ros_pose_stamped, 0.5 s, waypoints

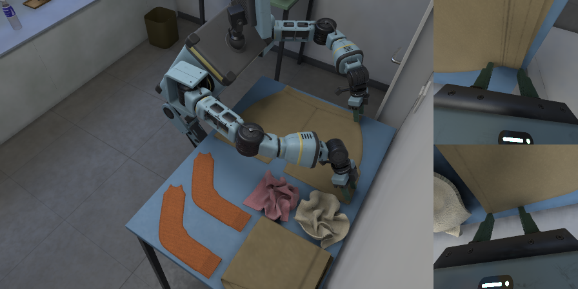R 786 -196 830, 50 0 -87, 0 100 0, 51. L 675 210 835, 31 0 -95, 2 100 0, 50. Base. Camera 766 -1032 1962, -37 51 -77, 83 56 -3
right_pose: {position: {x: 0.7863, y: -0.1965, z: 0.8300}, orientation: {x: -0.001, y: 0.966, z: -0.001, w: 0.258}}
right_gripper: {position: 0.0512}
left_pose: {position: {x: 0.6753, y: 0.2102, z: 0.8348}, orientation: {x: 0.009, y: 0.987, z: -0.001, w: 0.158}}
left_gripper: {position: 0.0499}
base: {forward: 0.0000, left: 0.0000, turn_left: 0.000}

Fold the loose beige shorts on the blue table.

right_pose: {position: {x: 0.7902, y: -0.1987, z: 0.8200}, orientation: {x: -0.001, y: 0.968, z: -0.002, w: 0.250}}
left_pose: {position: {x: 0.6753, y: 0.2102, z: 0.8248}, orientation: {x: 0.009, y: 0.988, z: -0.001, w: 0.156}}
base: {forward: -0.0007, left: -0.0005, turn_left: 0.000}
